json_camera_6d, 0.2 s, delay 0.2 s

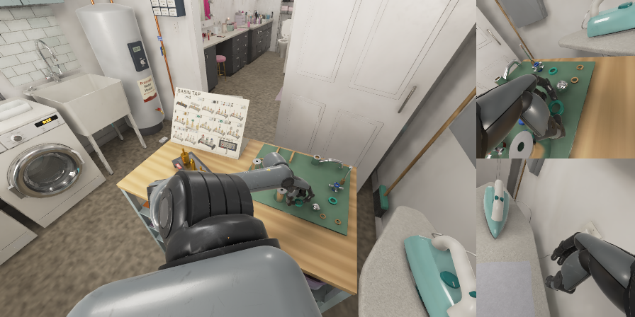R 519 464 147, 0 74 67, 92 -27 30, 34, tips 17 21 123, 26 72 125, 6 72 125, -15 72 121. L 239 177 753, 6 88 48, -93 22 -29, 16, tips 17 -23 108, 26 -68 109, 6 -44 69, -13 -41 61. Base. Head 77 43. Camera 1551, 0 -74 -68
{"right": {"position": [0.519, 0.464, 0.147], "rotation": [-0.401, -0.617, 0.677, 0.916, -0.270, 0.296], "gripper": 0.034, "thumb": [0.017, 0.021, 0.123], "index": [0.026, 0.072, 0.125], "middle": [0.006, 0.072, 0.125], "ring": [-0.015, 0.072, 0.121]}, "left": {"position": [0.239, 0.177, 0.753], "rotation": [0.355, 0.430, -0.830, -0.933, 0.217, -0.287], "gripper": 0.016, "thumb": [0.017, -0.023, 0.108], "index": [0.026, -0.068, 0.109], "middle": [0.006, -0.044, 0.069], "ring": [-0.013, -0.041, 0.061]}, "base": [0.000, 0.000, 0.000], "head": [1.339, 0.743]}

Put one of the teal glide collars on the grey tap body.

{"right": {"position": [0.519, 0.465, 0.147], "rotation": [-0.401, -0.617, 0.677, 0.916, -0.270, 0.296], "gripper": 0.035, "thumb": [0.017, 0.021, 0.124], "index": [0.026, 0.073, 0.125], "middle": [0.006, 0.072, 0.124], "ring": [-0.015, 0.072, 0.121]}, "left": {"position": [0.213, 0.137, 0.730], "rotation": [0.340, 0.434, -0.834, -0.939, 0.208, -0.275], "gripper": 0.013, "thumb": [0.017, -0.025, 0.107], "index": [0.026, -0.065, 0.108], "middle": [0.006, -0.044, 0.070], "ring": [-0.013, -0.041, 0.061]}, "base": [0.000, 0.000, 0.000], "head": [1.338, 0.743]}
